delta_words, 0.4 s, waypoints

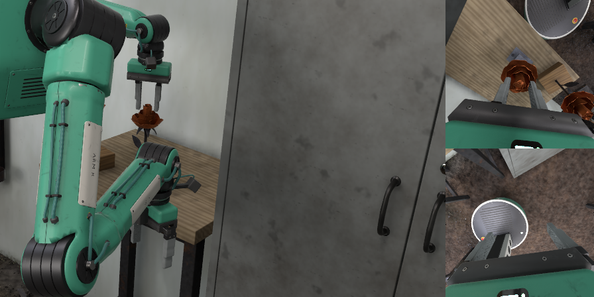R -79 766 1268, 0 100 0, 63 0 -77, 110. L -143 596 1723, 0 100 0, -100 0 6, 38. Camera 819, 4 38 93, 99 -10 0

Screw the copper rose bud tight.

R right 0 tipaway 0 L right 0 ccw 14
